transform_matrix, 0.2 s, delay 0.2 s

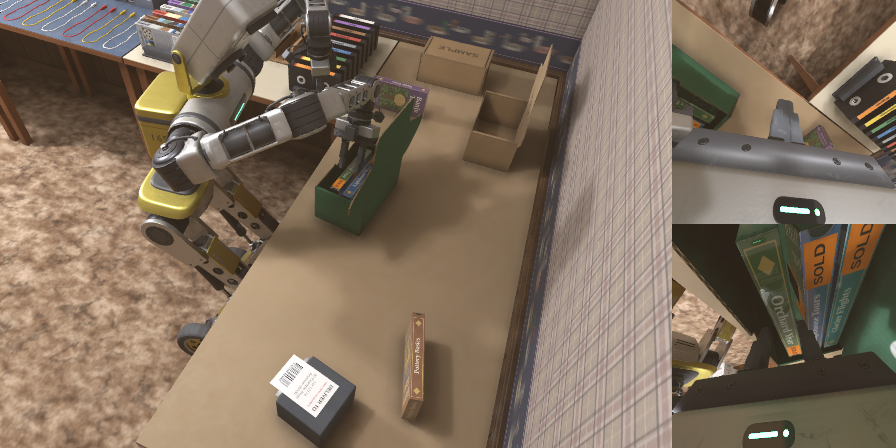R 397 38 116, -6 -44 -90, 94 -33 10, 37. L 272 223 217, 1 13 -99, -28 95 13, 0. Base. Camera 512 -953 1009, -9 65 -75, 98 19 4
right matrix: 0.339 0.939 -0.056 0.397 0.837 -0.328 -0.437 0.038 -0.429 0.101 -0.898 0.116; gripper: 0.037
left matrix: -0.961 -0.277 0.013 0.272 -0.273 0.952 0.135 0.223 -0.049 0.126 -0.991 0.217; gripper: 0.000
base: 0.000 0.000 0.000

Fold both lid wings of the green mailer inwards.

right matrix: 0.337 0.942 -0.004 0.400 0.941 -0.337 -0.026 -0.013 -0.026 0.005 -1.000 0.194
left matrix: -0.966 -0.245 0.079 0.358 -0.237 0.967 0.097 0.225 -0.100 0.075 -0.992 0.232
